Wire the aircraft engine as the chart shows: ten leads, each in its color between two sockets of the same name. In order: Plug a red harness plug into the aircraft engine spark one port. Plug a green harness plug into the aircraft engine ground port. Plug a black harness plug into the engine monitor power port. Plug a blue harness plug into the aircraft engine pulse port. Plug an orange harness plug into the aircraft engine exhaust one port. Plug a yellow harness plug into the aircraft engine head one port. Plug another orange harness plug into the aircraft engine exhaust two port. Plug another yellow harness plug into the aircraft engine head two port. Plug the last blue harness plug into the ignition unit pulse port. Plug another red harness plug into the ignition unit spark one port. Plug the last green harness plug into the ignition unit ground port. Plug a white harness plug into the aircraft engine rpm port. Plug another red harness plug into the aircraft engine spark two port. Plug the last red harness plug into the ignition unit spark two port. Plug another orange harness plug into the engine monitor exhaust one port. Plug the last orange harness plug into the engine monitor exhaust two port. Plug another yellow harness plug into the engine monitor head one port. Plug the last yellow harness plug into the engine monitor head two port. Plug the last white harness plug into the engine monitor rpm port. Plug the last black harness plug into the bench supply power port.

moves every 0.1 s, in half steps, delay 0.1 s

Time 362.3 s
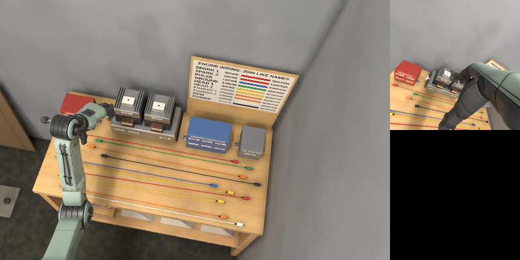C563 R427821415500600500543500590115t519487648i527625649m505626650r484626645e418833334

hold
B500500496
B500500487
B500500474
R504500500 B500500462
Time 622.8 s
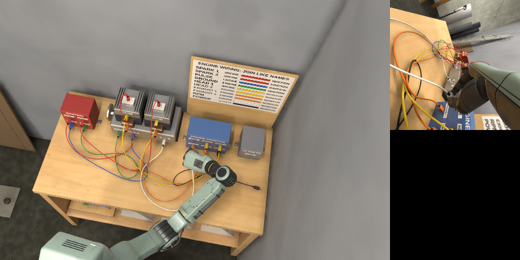C563 R522906423496578563403483515001t518539648i523565650m508554576r487552567e494881330

R507508534500500500500
R505500524
R505498519t507533486i506470485
R504498515t505526491i504477490m500501499r500500499
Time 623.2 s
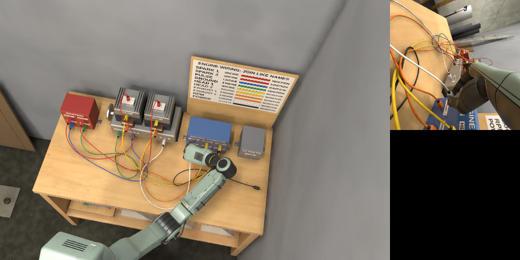C563 R523908430496578563403483514001t522539648i522565650m508554576r487552567e496876334

Rt504518494i503483493m500501498
Rt503516495i501484494m500500499
Rm500500501
R500500500i503484494
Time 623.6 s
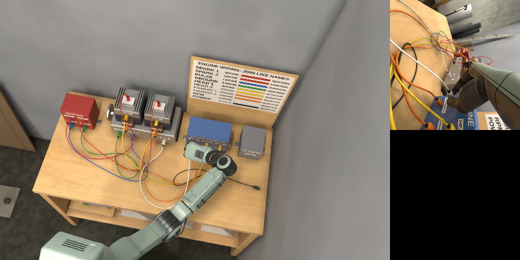C563 R523908432496578563403483515002t523539648i522566650m508555574r487552566e497876335

hold
hold
R501498503503496499500
R502498505505490498500
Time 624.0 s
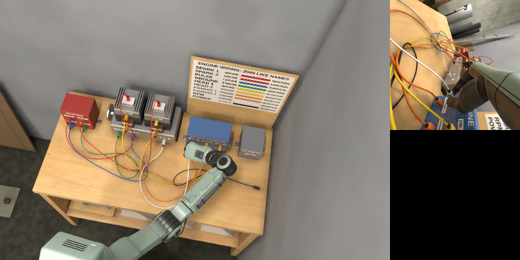C563 R523908432496577563402483514002t523539648i522567650m508555575r487552566e497875335

R503498508507488499500t501516495m500499500r500500501
R504498511506486501500
R504496517504490500500
R504498521
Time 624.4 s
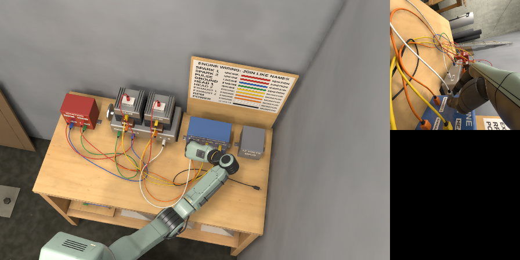C563 R524907434490574566402483504002t522539648i522567651m508554575r487552567e500870339

R503500519
R503500514
R503498508t501517495i503481493
Rt501521493i504477490
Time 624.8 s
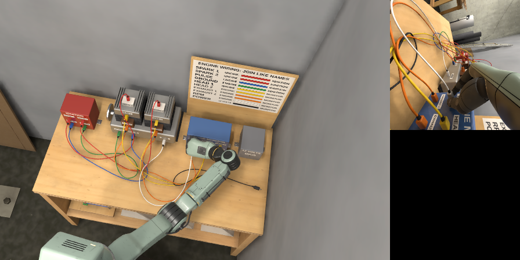C563 R524907438490574566401483503002t522539648i522567651m508554575r487552567e502867341

Rt502525491i505474488
Rt502528489i506471486
R502502505503500499500t503533486i507467483
R501504507507504499500t503535485i507466482
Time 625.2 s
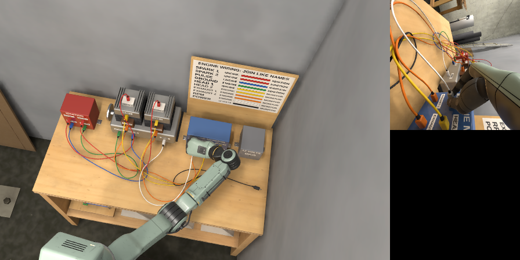C563 R524907438490574566401483503001t522539648i522566650m508554575r487552567e502867341

R502504512510506498500
R502504516
R503502519503502499500
R505502519
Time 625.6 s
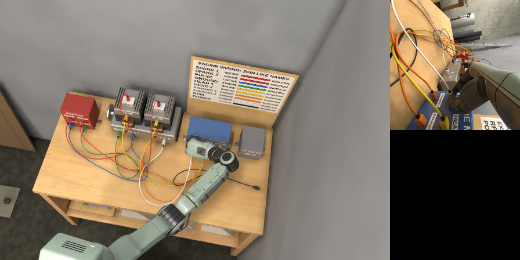C563 R524907439492571570401484505001t523540648i522566650m508554575r487552567e501869340

R506502522503502499500
hold
hold
R502504510
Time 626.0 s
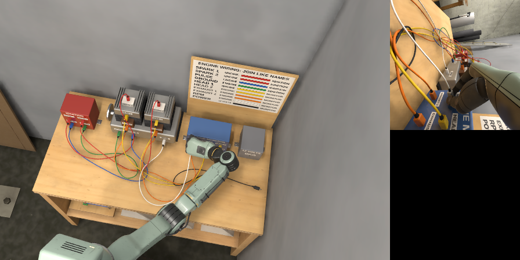C563 R524907439492571570401484505000t526541648i522567650m508554575r487552567e501869340

R501504503
R502504501
hold
hold
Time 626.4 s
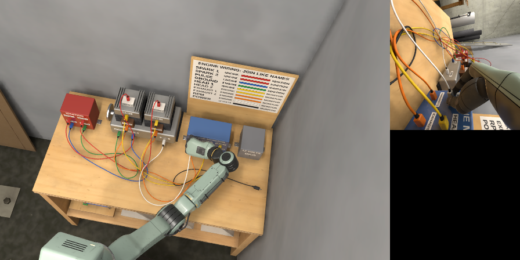C563 R524907439492571570401484505000t525541648i522567650m508554575r487552567e500870339

R500500500500500500500
hold
hold
hold
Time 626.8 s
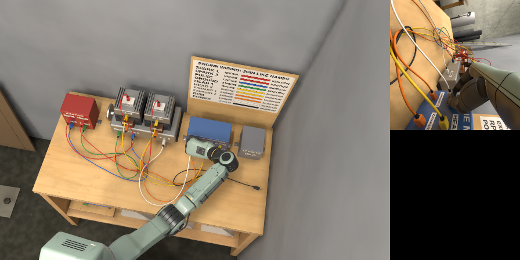C563 R524907439492571570401484505001t524541648i522567650m508554575r487552567e500870339

hold
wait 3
Rt500524491i505474489
Rt500507498i501492497
Rt500499500i500501500
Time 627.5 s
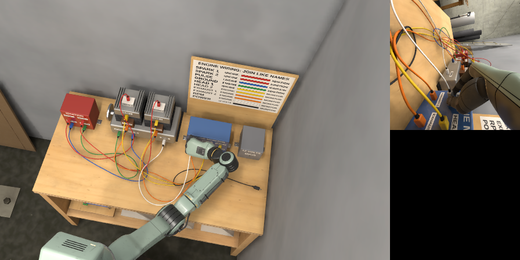C563 R524907439492571570401484505001t524540648i522567651m508554575r487552567e500870339

hold
Rt500499500
Rt500499500i500500499
Rt500497500i500502499
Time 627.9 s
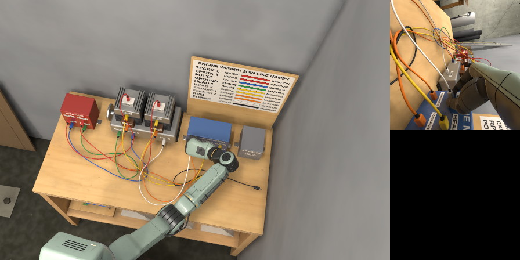C563 R524907439492571570401484505004t525538648i522569651m508554575r487552567e500870339

Rt498494500i499508499m500500502r500498504
Rt496494500i499508499m500499509r500499506
Rt494494500i499505500m500499506r500499506
Rt494495501i500500501m500497506r500499506
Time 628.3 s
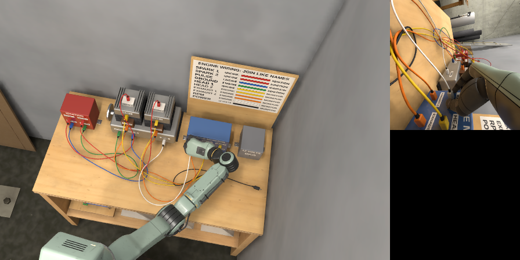C563 R524907439492571570401484505012t523534648i521577649m508553582r487551573e500870339

Rt493496501m500498505r500498505
R501496498t493496501r500498505
R502486486t492496501
R506474470m499501502
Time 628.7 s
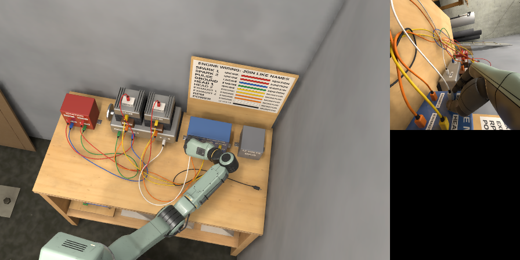C563 R524906437493571570401484506013t517531649i521576650m508551587r487548579e499872338

R511464448500506500500t499501500
R518458434500514500500t503504500m500501502
R534458432497526501500t504505500m500501502
R555462434495544502500t503504500m500501501
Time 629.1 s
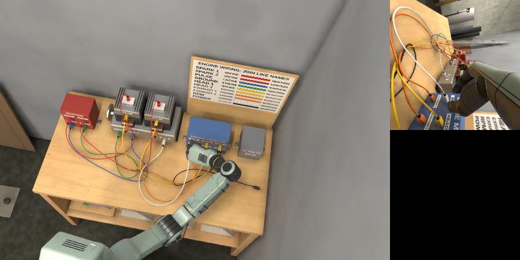C563 R530897424501571570403485517011t518534649i521576650m508552589r487548580e497880328

R569468441495554502500
R576472446495558502500
R577478453493560501500
R578484460494560499500t500501500
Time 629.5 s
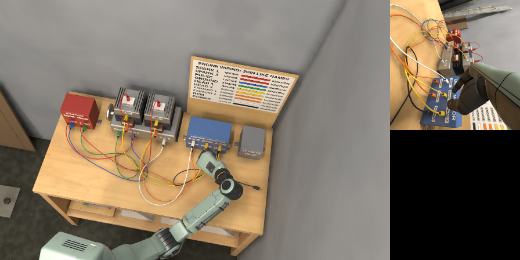C563 R547891411529575559420485558009t519536649i521576650m508552589r487548580e494886318

R582492468494560499500
R584500477494562499500
R586512483494562499500
R586526483494560499500
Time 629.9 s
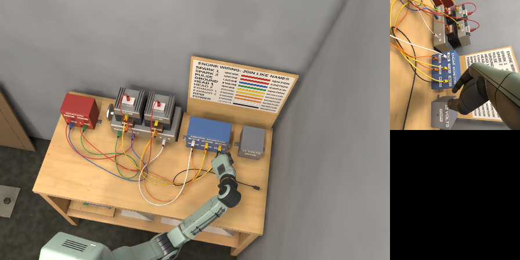C563 R567891405551578536455488588009t519536649i521576650m508552589r487548580e493888316

R587540481494560498500
R585550480493562497500
R586560478492562499500
R586568476494560498500
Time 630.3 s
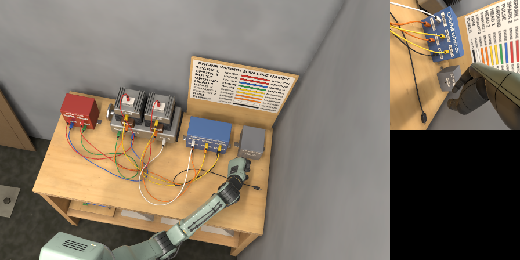C563 R587902398560580505500494600009t519536649i521576650m508552589r487548580e492887318

R577572479494552498500
R560574482494542498500
R537564490497526497500
R515552496497512497500
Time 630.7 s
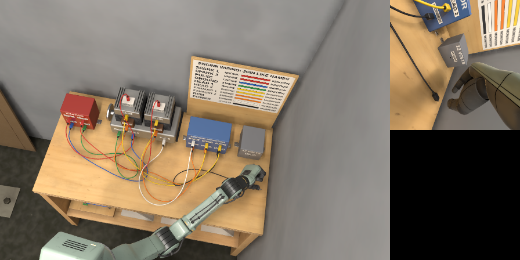C563 R601917394559579484531497595009t519536649i521576650m508552589r487548580e494885321

R503532497
R498514499
hold
hold
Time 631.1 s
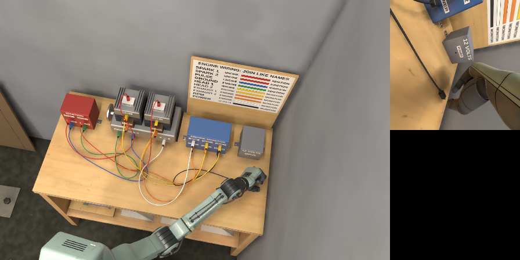C563 R601922393559579482533497595009t519536649i521576650m508552589r487548580e494885321

R499502502
R497514501500498500500
R497524501500496500500
R498528499
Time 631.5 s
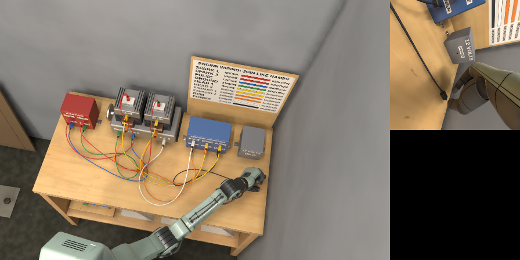C563 R601925393559579483531497595009t519536649i521576650m508552589r487548580e493886321

R500524500500498500500
R498522499
R500516500
R500510500
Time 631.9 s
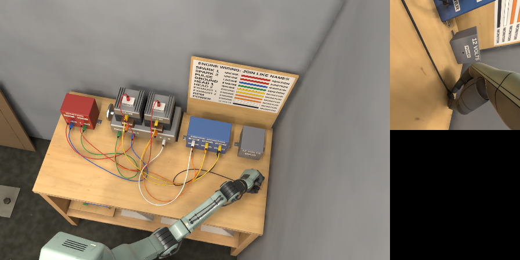C563 R601929393559579483530497595009t519536649i521576650m508552589r487548580e493886321

hold
Rt501500500
hold
Rt501503500i500498500
Rt501506500i500494500
hold
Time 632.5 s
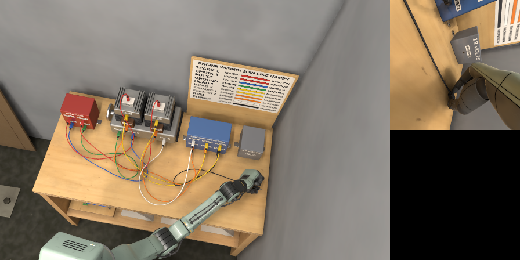C563 R601929394560578483530497595006t519539649i521574651m508552589r487548580e493886321

Rt501506500i501493500
Rt500506499i501492499
Rt501507498i502490497
Rt502520492i504478491m500500497r500501497
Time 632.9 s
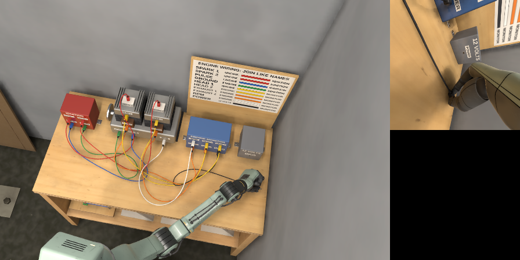C563 R601929394560578484530497595000t519542649i521571651m508552589r487548580e493886321

Rt504532486i506466484m500500496r500500496
Rt505535484i507464482m500500496
Ri507463481m500500496r500500497
Rm500500496r500500497
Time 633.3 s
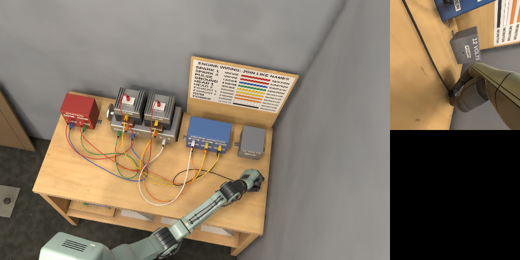C563 R601929394560578484530497595000t517545648i522570651m508553584r487548575e493886321

Rt508534485m500500496r500500497
Ri507464482m500500496r500501497
Rm500500496r500501497
R499502497
